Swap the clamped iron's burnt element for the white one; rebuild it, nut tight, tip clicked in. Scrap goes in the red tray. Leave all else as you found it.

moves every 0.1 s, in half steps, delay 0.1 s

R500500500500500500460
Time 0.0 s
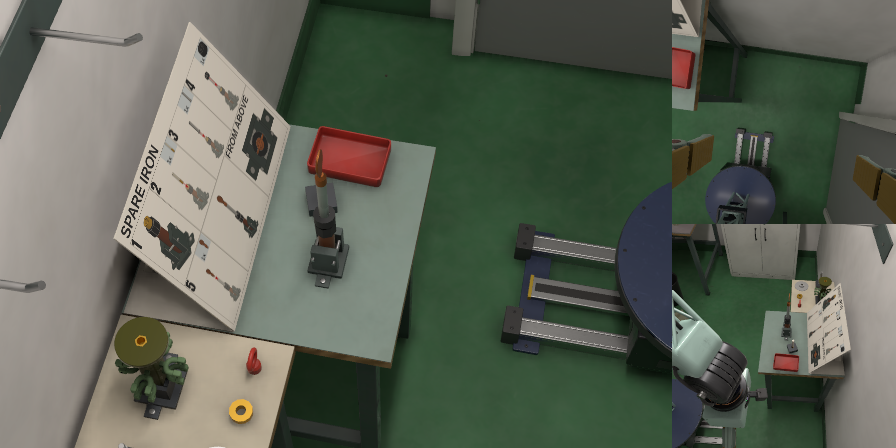C559 R547823623500600500521500598176e611647584

R493500483500506500460
R482502460500512500460
R471502432500520500460
R464502413500526500460
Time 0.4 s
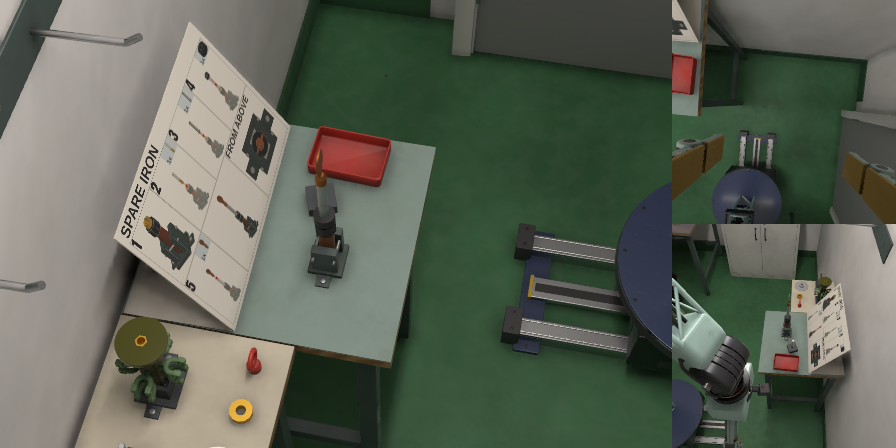C559 R545823617500600500527500596149e610647582

R459502402500530500460
R456502399498530501460
R455502402498530501460
R457502403496530501460
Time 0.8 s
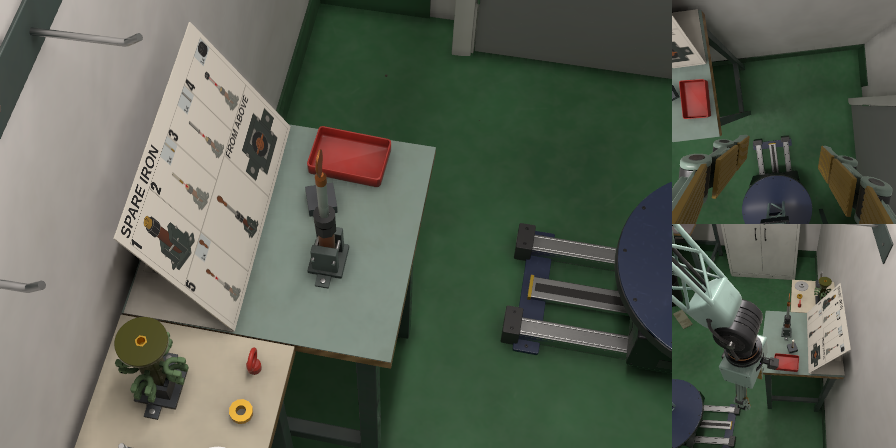C559 R536824597501600501548499588091e605647571

R457502401496530501460
R457502401496530501470
R457504401496530501500
R457504401496530501500
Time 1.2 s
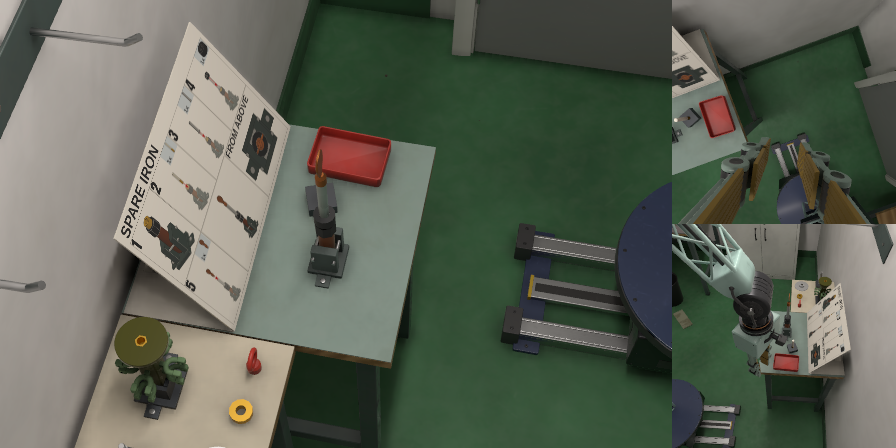C559 R528824579501600502564498577041e599648559

R457502401496530501500
R459502400496530501500
R457502401497530503500
R457504401497530503500
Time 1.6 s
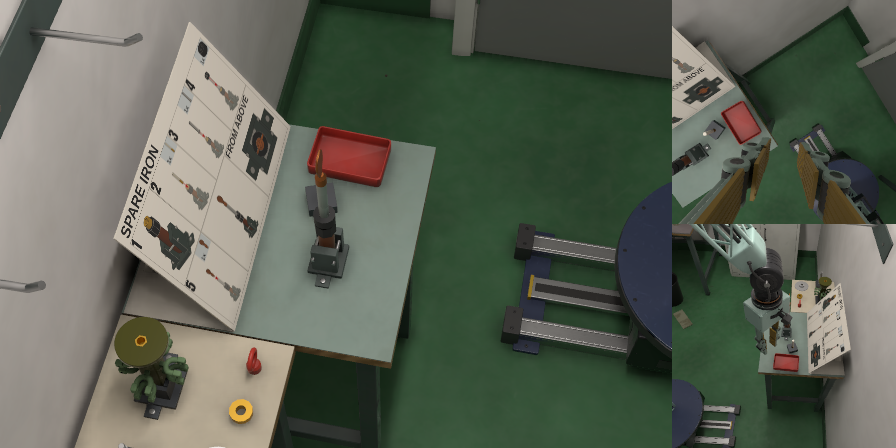C559 R517824555501600502582498558039e594650548

R456504399494530502500
R457504401494530502500
R455502402496530501500
R456502399496530501500
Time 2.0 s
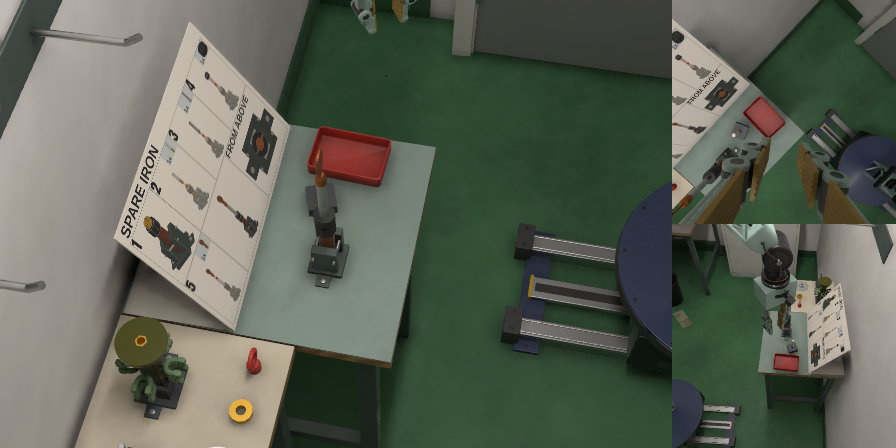C559 R508825534501600501593499538039e588654537

R457504401497530503500
R457502403497530503500
R457502401496530501500
R455504402496530501500
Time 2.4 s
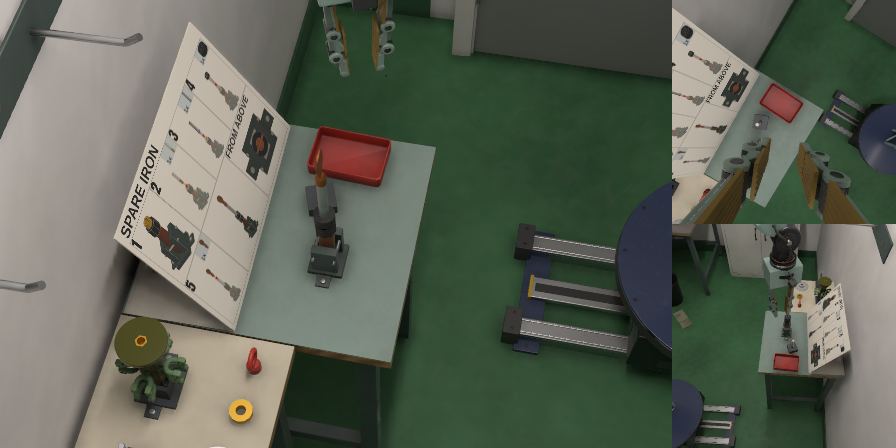C559 R498825513501600502599499516039e583659525

R457504401497530503500
R457504401497530503500
R460502408497528503500
R462502420496524501500
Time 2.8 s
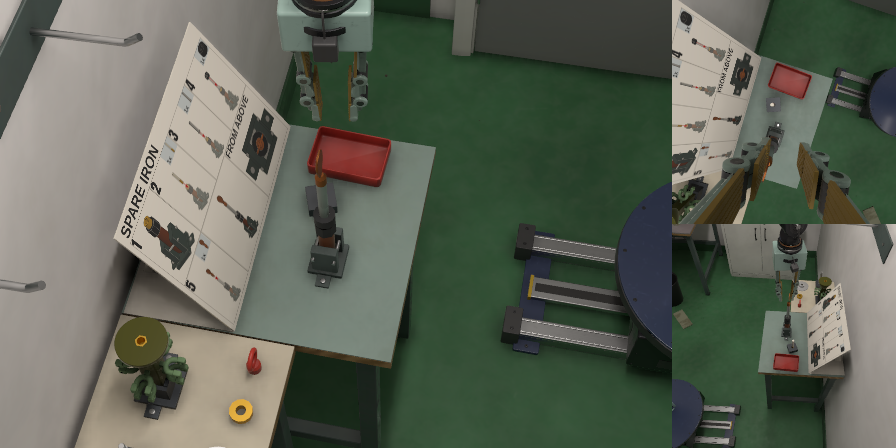C559 R490826495501600501600499496039e578665513

R475502441496518501500
R484502465497510503500
R492500486497504503500
R497500497
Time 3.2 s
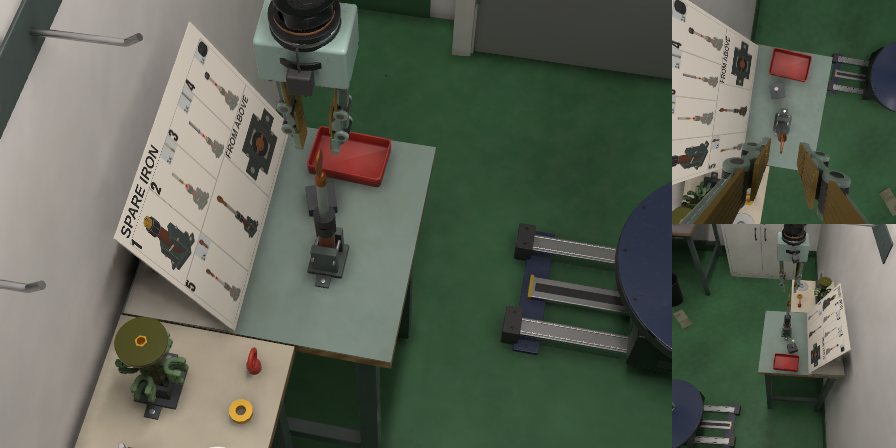C559 R484826481501600501598499481039e574670506

hold
hold
R500504500
R499528503500504500500
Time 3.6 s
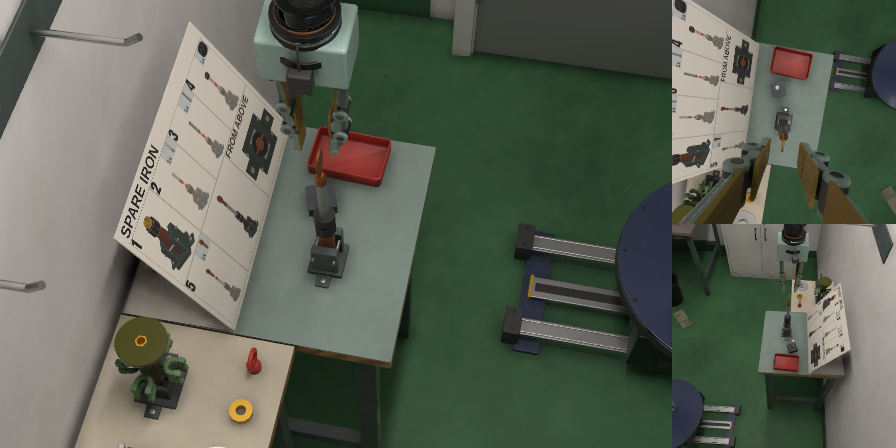C559 R484826481500600500598500481039e574670506

R499556503500506500500
R499572503
R498568501
R500566500
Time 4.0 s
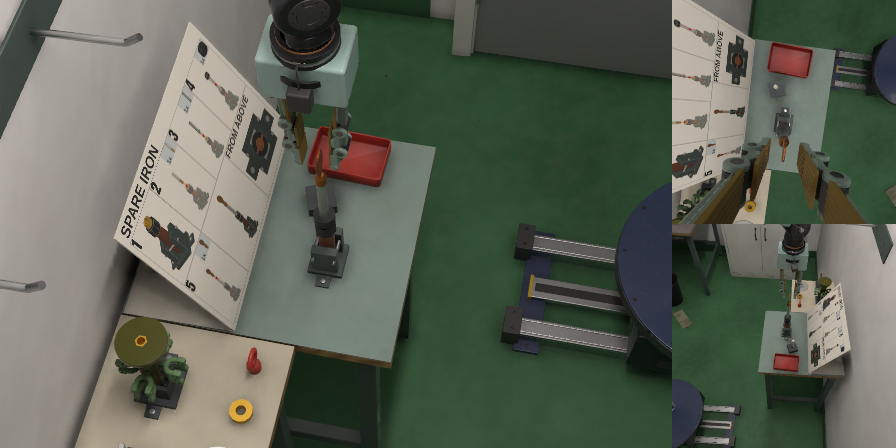C559 R484838482501600500598499479039e570675505

R500568500
R502562499
R500546500
R500526500
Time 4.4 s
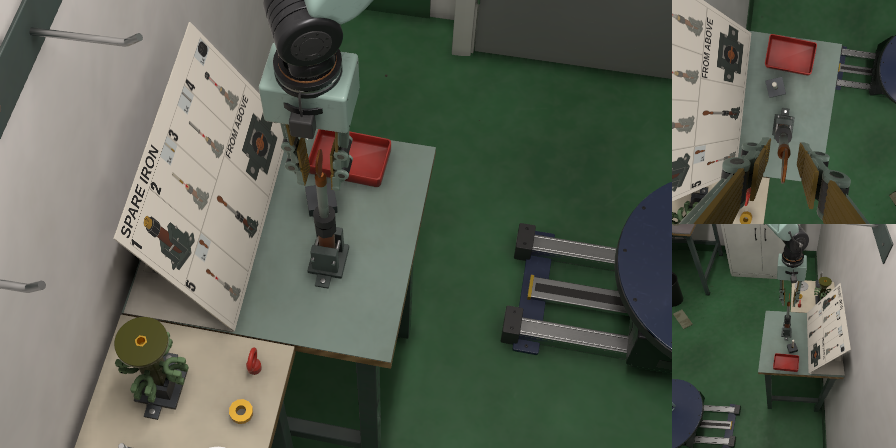C559 R484850482501600500598499479039e564683504

hold
hold
hold
R500500500500500500470
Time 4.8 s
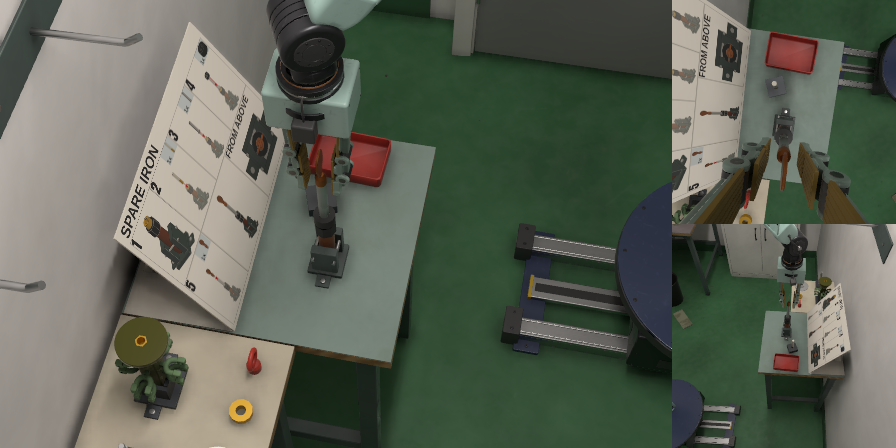C559 R484854482500600500598500479039e563684503

hold
hold
hold
hold
hold
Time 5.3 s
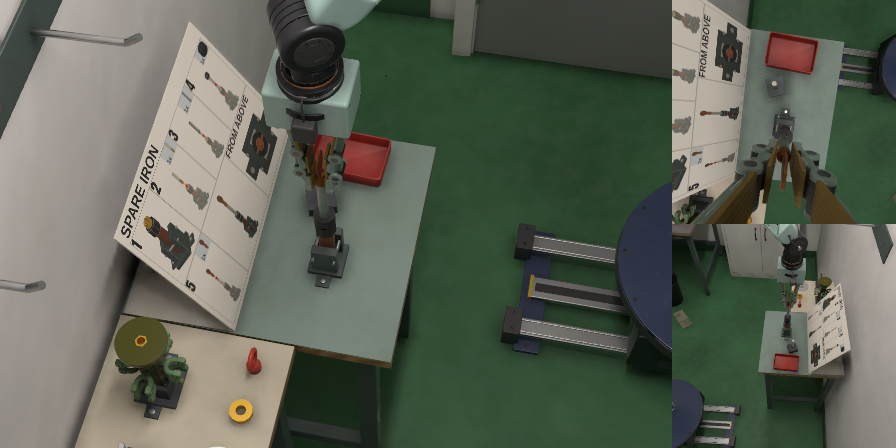C559 R484854482500600500598500479018e563684503

R500496500
R500484500
R499468498
R502452493
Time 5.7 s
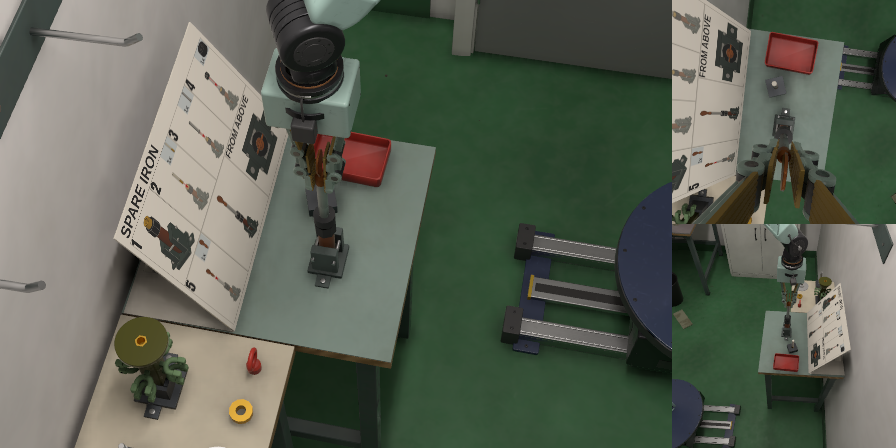C559 R484854482500600500598500479016e563684503

R506450478
R518470448500500500500
R527486416
R534510401
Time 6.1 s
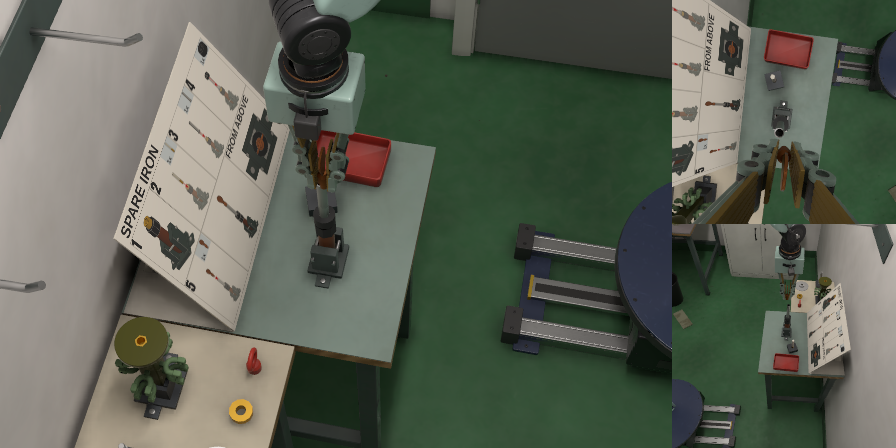C559 R486844474500600500598500479016e568679502

R534532405
R527560421
R521578438
R514596458
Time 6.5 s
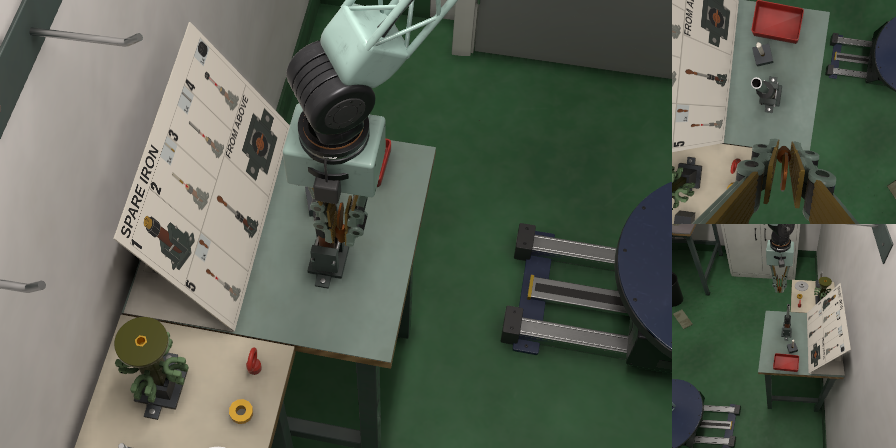C559 R492851457500600502598500479016e569683488

R509604475
R505608490
R501610497
R501610502
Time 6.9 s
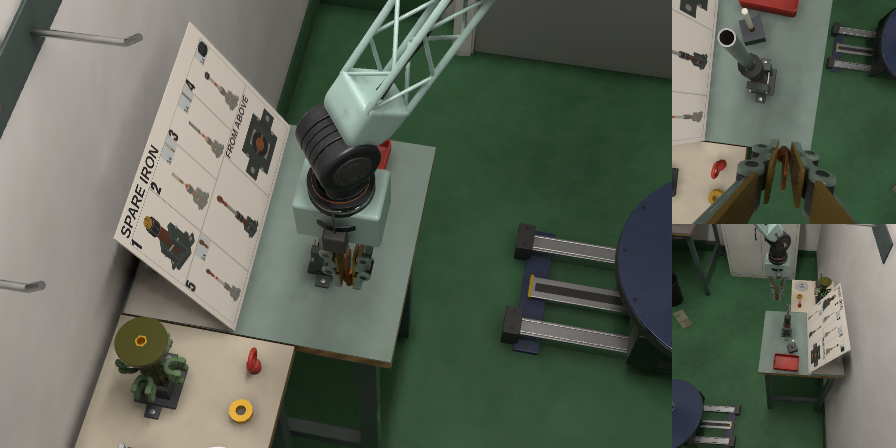C559 R494875450501600501598499479016e562697480

R499608503
R499606503
R499600503
R500576504
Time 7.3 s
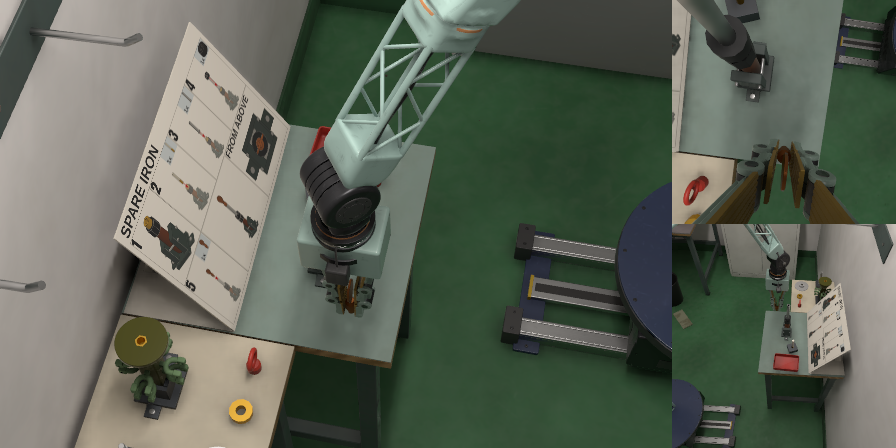C559 R494898450501600501598499479016e554713477

R500550504
R499522503
hold
R501500502
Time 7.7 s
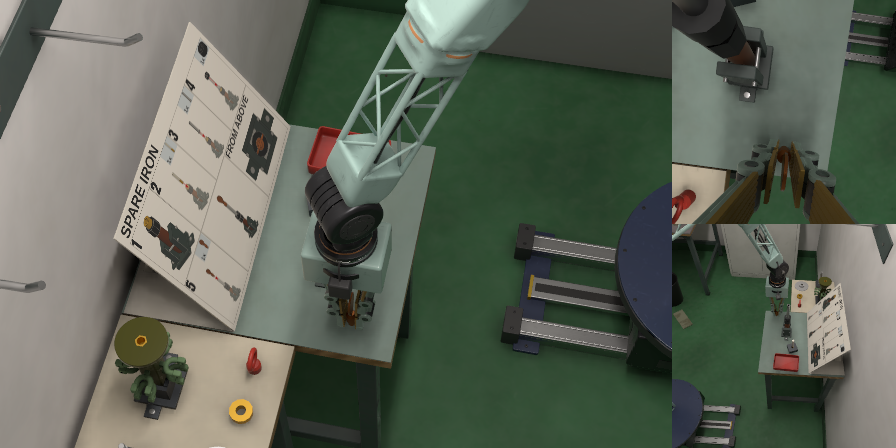C559 R494907450500600500598500479016e550722475

hold
hold
hold
R500510500
R500520500
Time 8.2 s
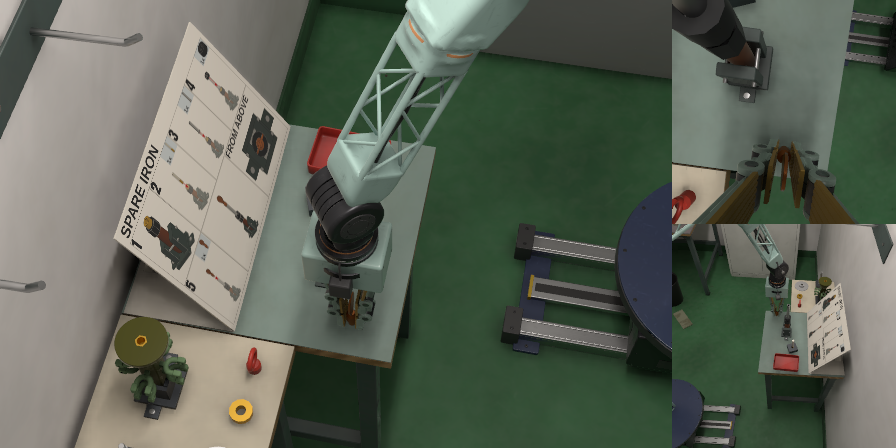C559 R494907450500600500598500479016e550722476

R500522500
R500514500
hold
R500502500
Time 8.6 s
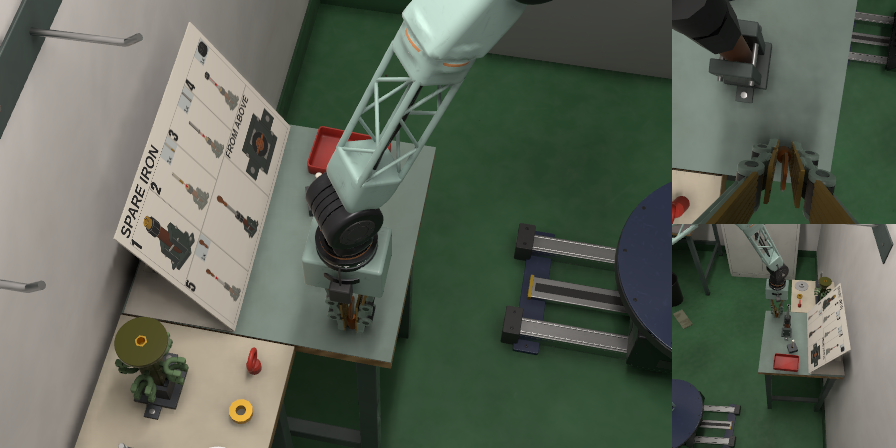C559 R494911450500600500598500479016e549725475

hold
hold
R500502500500500500530
hold
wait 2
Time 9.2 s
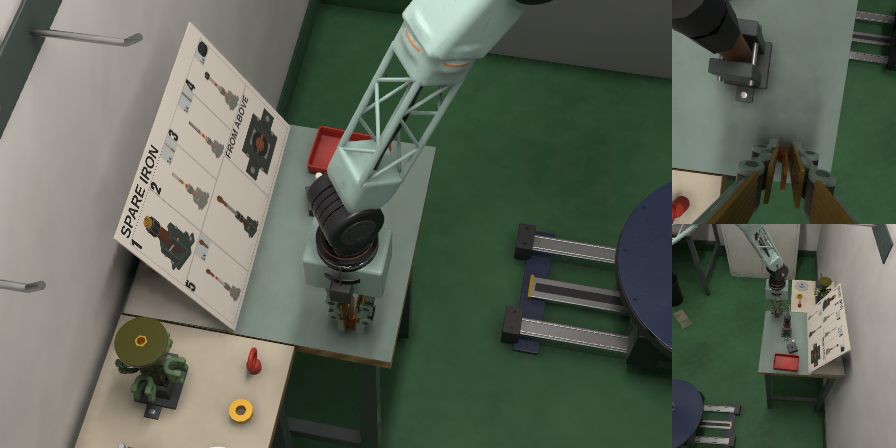C559 R494911450500600500598500479016e549725475

hold
hold
hold
hold
R500480500
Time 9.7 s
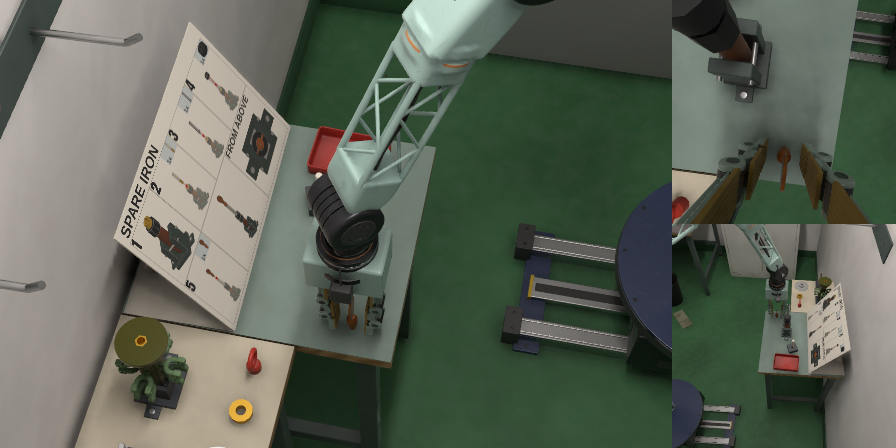C559 R494911450500600500598500479046e549725475

R500448500
R500414500
R500396500
R497390499501504497500
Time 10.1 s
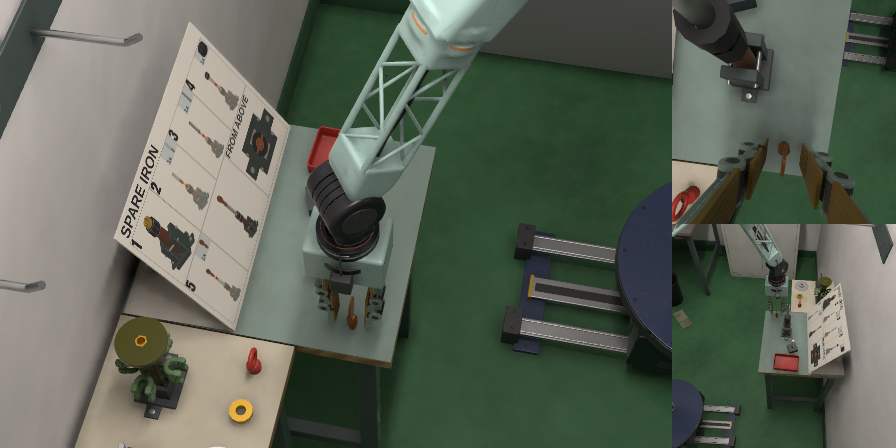C559 R494901450499600500598501479046e552717476

R500388500501514497500
R499388503501522497500
R499388503501524497500
R495388510501524497500
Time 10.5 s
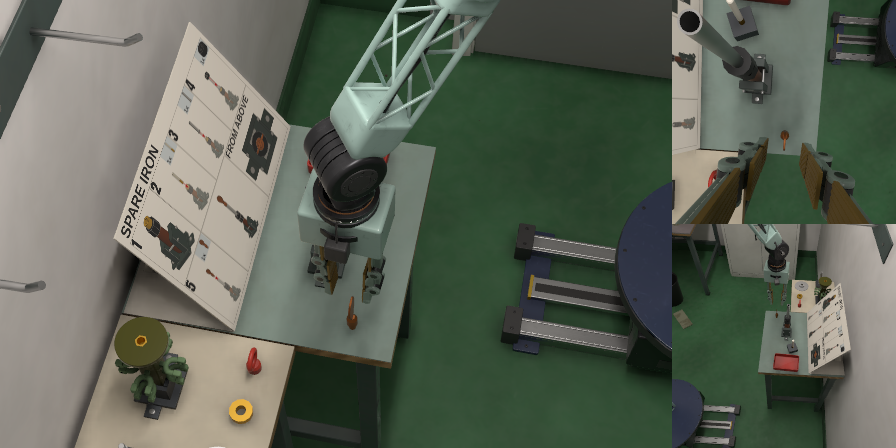C559 R494878450499600500595501470046e560699480

R491394521501526497500
R486400540500530496500
R480414559500532496500
R473436579501530497500
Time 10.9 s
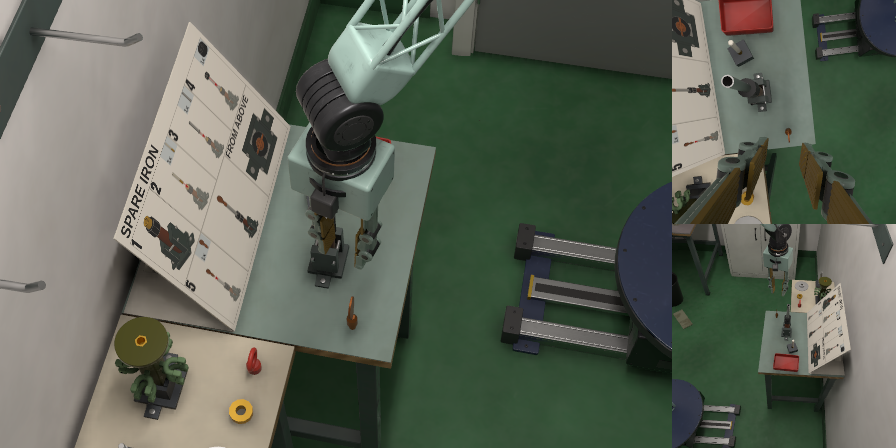C559 R492855455499600500588501452046e568684487

R466462595501528497500
R465498598501530497500
R468536588502530499500
R479570562502528499500
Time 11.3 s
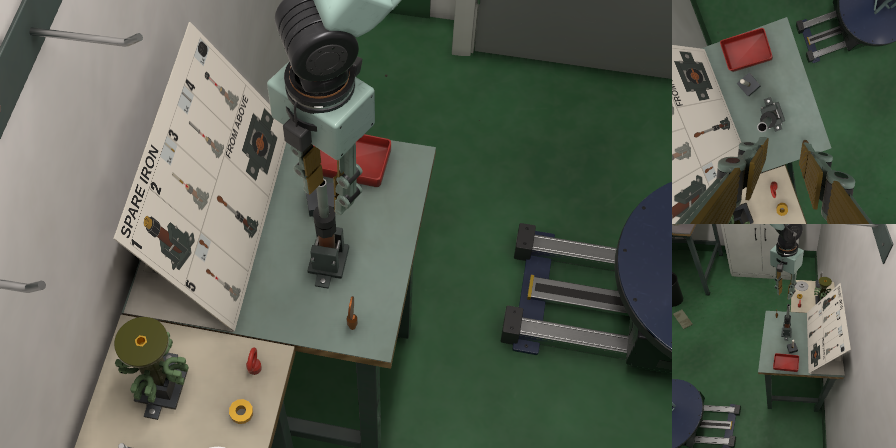C559 R486846474500600499575499434046e567680500

R490596530502524499500
R497610508503522501500
R499610498503522503500
R501592497501518504500
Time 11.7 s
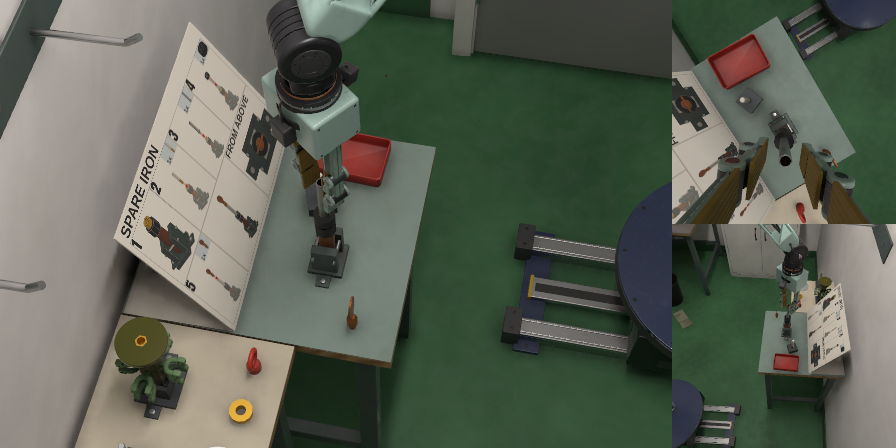C559 R484864482501600499561498421046e558691503

R501570497501510504500
R502542499
hold
R500502500
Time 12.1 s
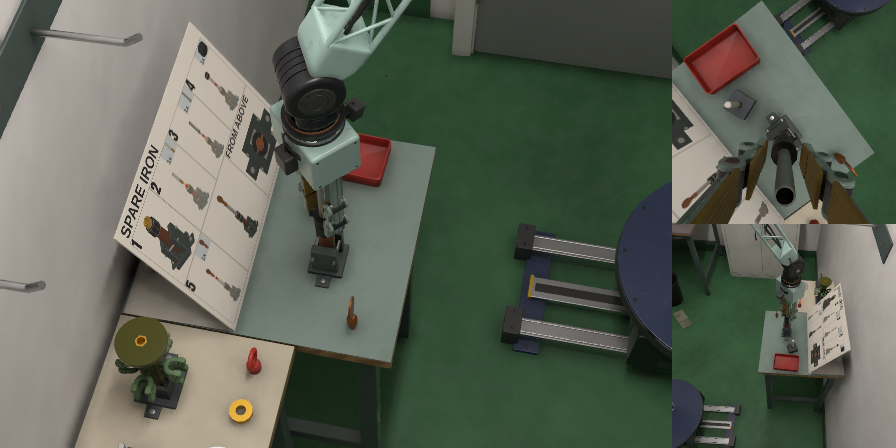C559 R484880482501600500554500416046e552701500

hold
hold
R500502500500502500477
R500500500
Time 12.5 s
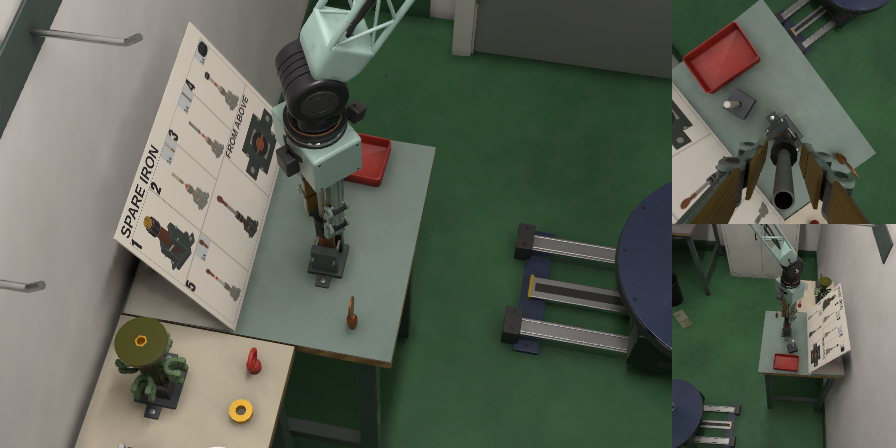C559 R484880482500600500554500416046e552701500

hold
hold
hold
hold
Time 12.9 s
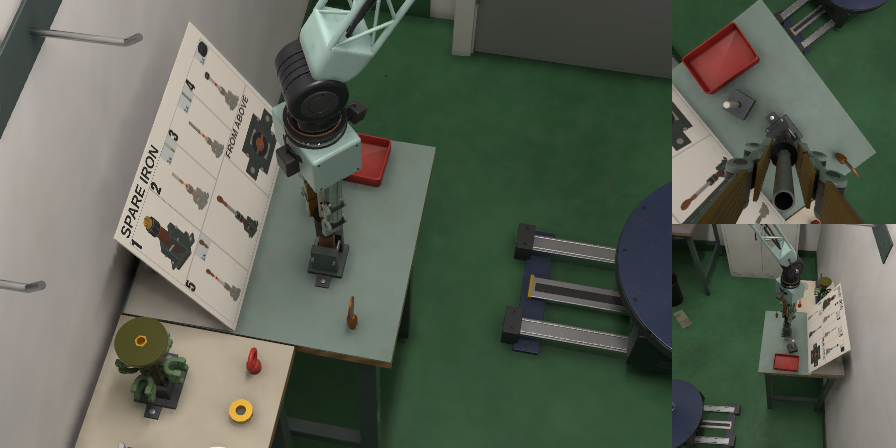C559 R484880482500600500554500416034e552701500

R500500500500480500500
R500500500500448500500
R500500500500426500500
R500498500500420500500
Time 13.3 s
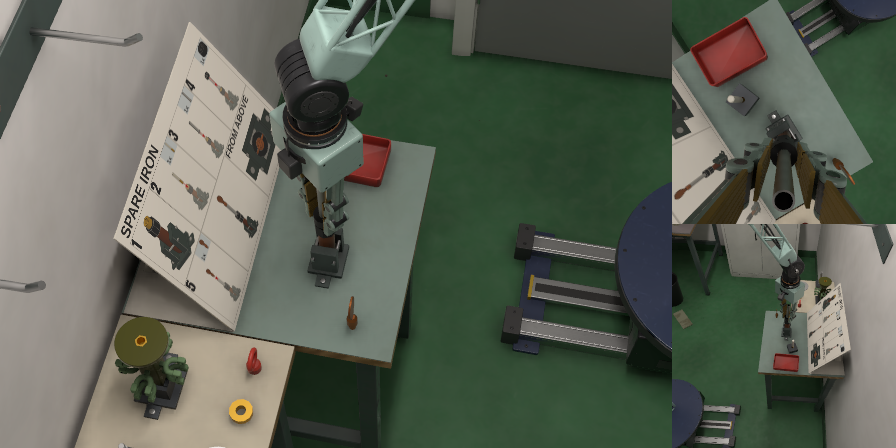C559 R484880482500600500568500426033e552701500

R500498500500418500500
R500498500500418500500
R500498500500418500500
R500498500500418500500
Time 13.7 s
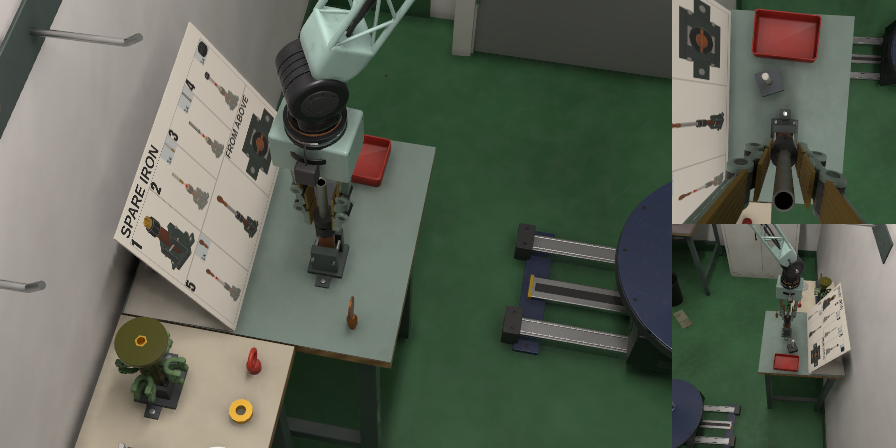C559 R484880482500600500598500478033e552701500

R500498500500418500500
R500498500500418500500
R500498500500420500500
R500498500500420500500
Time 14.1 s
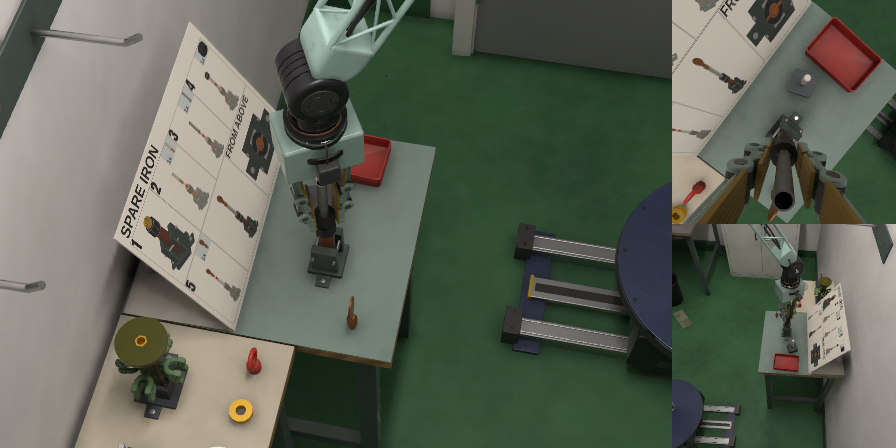C559 R484880482500600500592500539033e552701500

R500498500500418500500
R500498500500418500500
R500498500500418500500
R500498500500418500500
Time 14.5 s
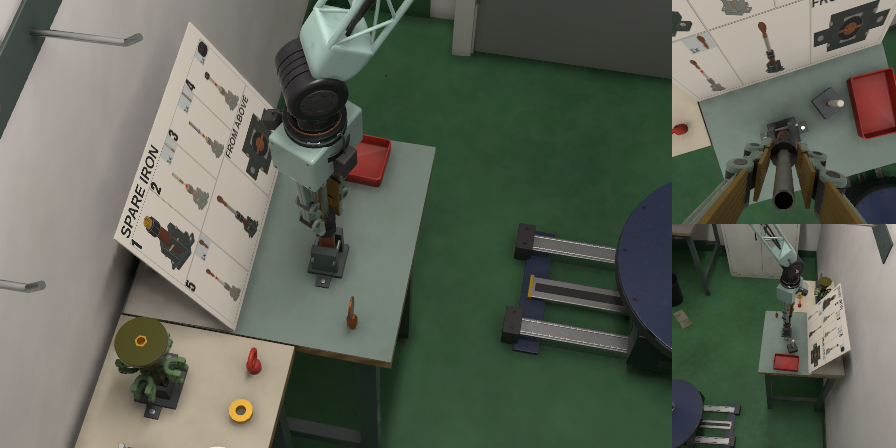C559 R484880482500600500553500584033e552701500

R500498500500418500500
R500498500500418500500
R500498500500418500500
R500498500500418500500
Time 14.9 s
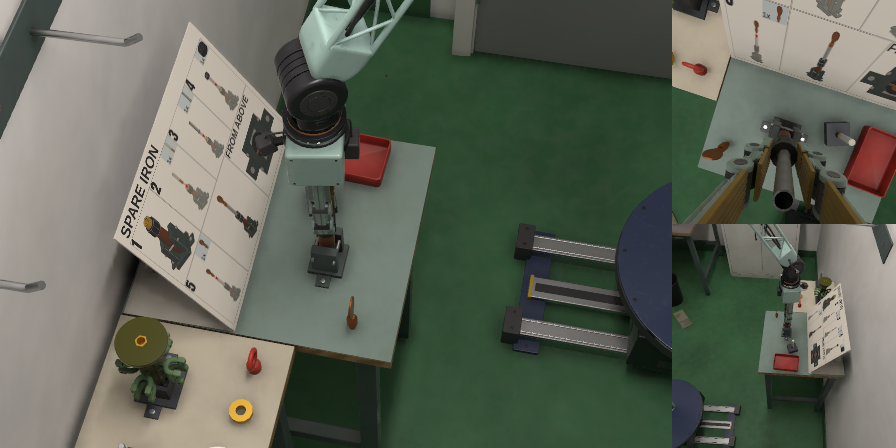C559 R484880482500600500495500600033e552701500

R500498500500420500500
R500498500500420500500
R500496500500418500500
R500496500500418500500
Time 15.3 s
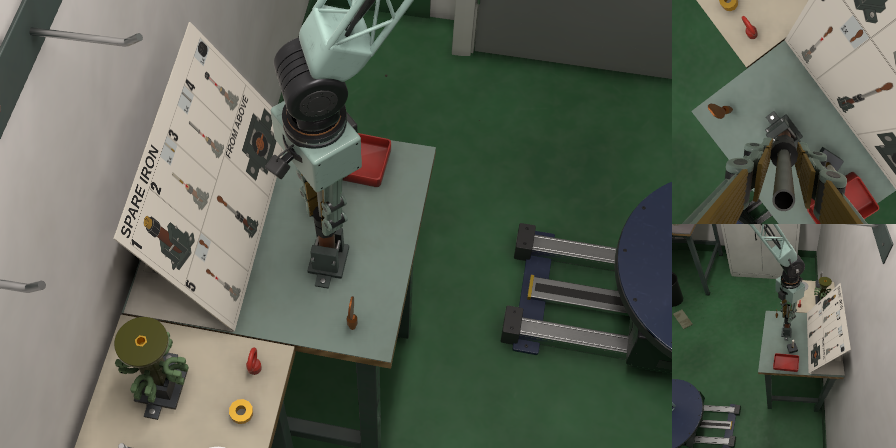C559 R484880482500600500439500579033e552701500

R500496500500418500500
R500496500500418500500
R500496500500418500500
R500496500500420500500
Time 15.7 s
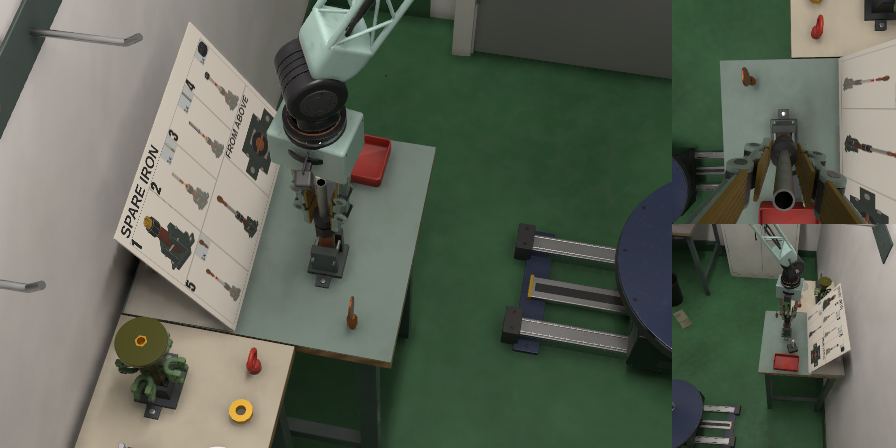C559 R484880481500600500404500529033e552701500

R500496500500418500500
R500496500500418500500
R500496500500418500500
R500496500500420500500
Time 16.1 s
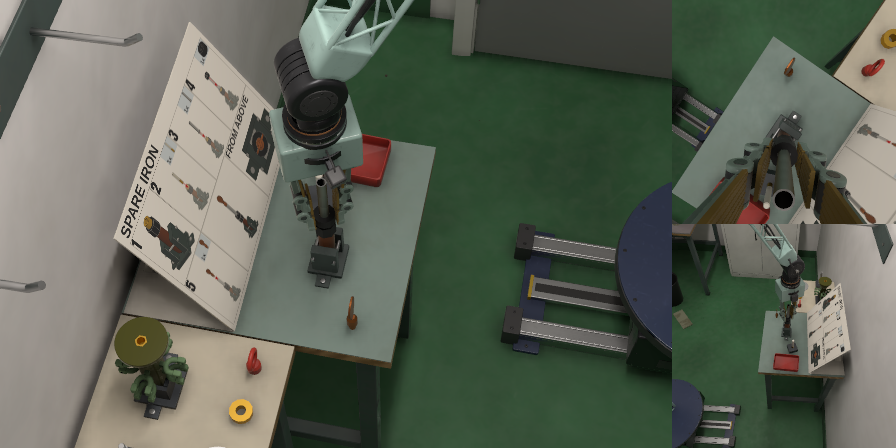C559 R484880481500600500405500468033e552701500

R500496500500420500500
R500496500500418500500
R500496500500418500500
R500496500500418500500
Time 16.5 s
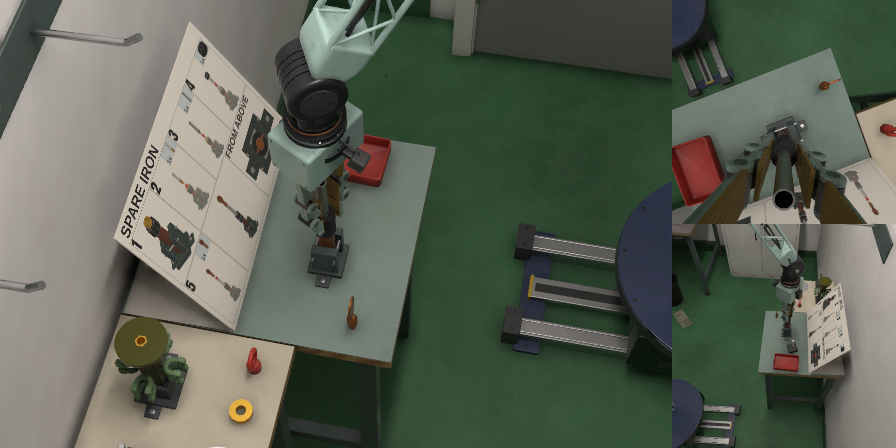C559 R484880481500600500434500425033e552701500

R500496500500418500500
R500496500500420500500
R500496500500444500500
R500496500500476500500
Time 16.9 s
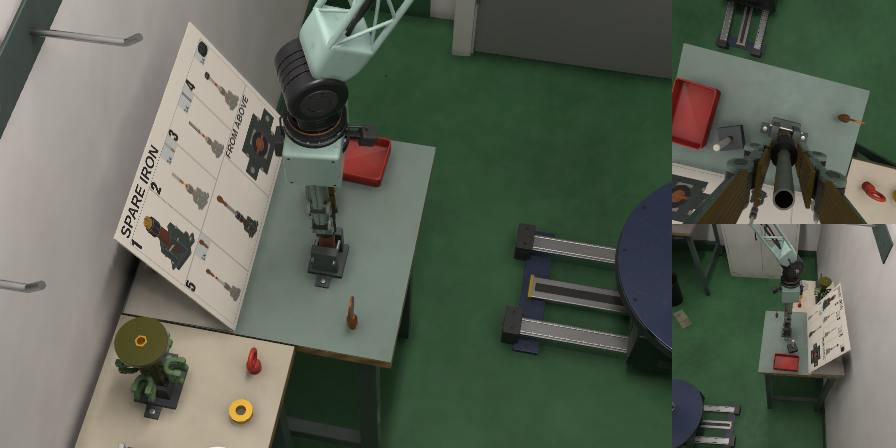C559 R484880482500600500497500400033e552700500

hold
hold
R500496500500500500510
R500496500500500500509
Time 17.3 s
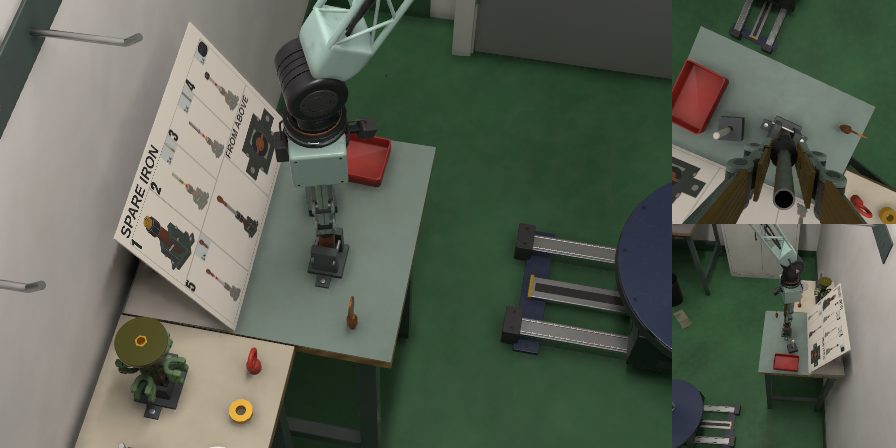C559 R484880482500600500508500400033e552700500

hold
hold
R500502500500510500500
R500500500500542500500
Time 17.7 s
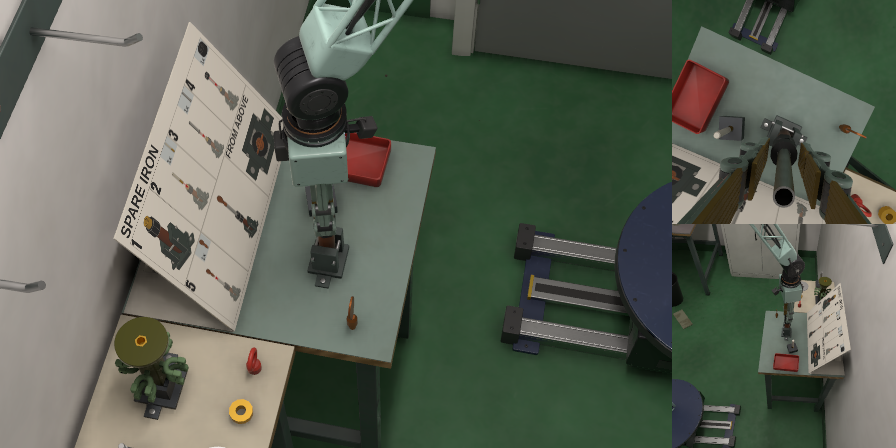C559 R484879482500600500507500400043e552700500

R500500500500570500500
R500500500500582500500
R500500500500584500500
R500500500500584500500
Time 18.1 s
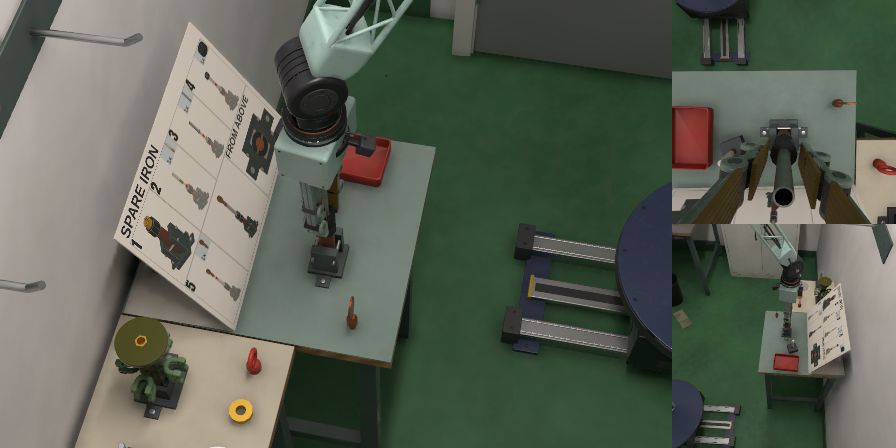C559 R484879481500600500458500409043e552700500

R500500500500584500500
R500500500500582500500
R500500500500582500500
R500500500500582500500
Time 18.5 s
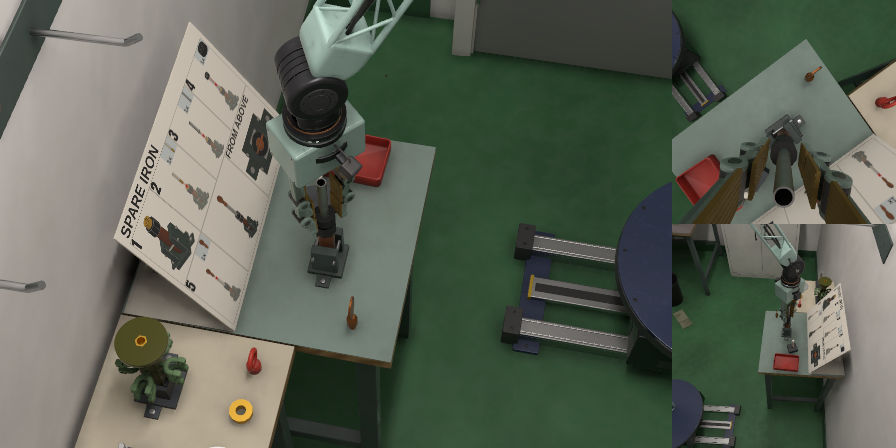C559 R484879481500600500417500445043e552700500

R500500500500582500500
R500500500500584500500
R500500500500584500500
R500500500500582500500
